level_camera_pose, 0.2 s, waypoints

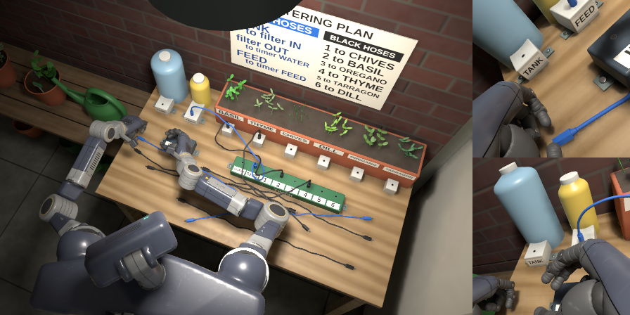R -279 1405 730, -75 51 41, 49 2 87, 28, tips 15 25 125, 24 68 125, 7 68 125, -10 40 66, -21 39 60. L -405 1502 796, 0 100 0, -52 0 -85, 10, tips 17 -29 106, 18 -65 108, 6 -43 74, -10 -40 66, -22 -39 60. Base. Camera 2372, -1 91 42, 100 2 0
R430851433425551541549502587028t500500500i500500500m500500500r500500500l500500500 L399876449500600500448500415010t500500500i500500500m500500500r500500500l500500500 B500500500

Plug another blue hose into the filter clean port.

R430851433425551541549502587027i500499500m500499500l499500499 L399879449500600500448500415010t500501500m500499499l500500499
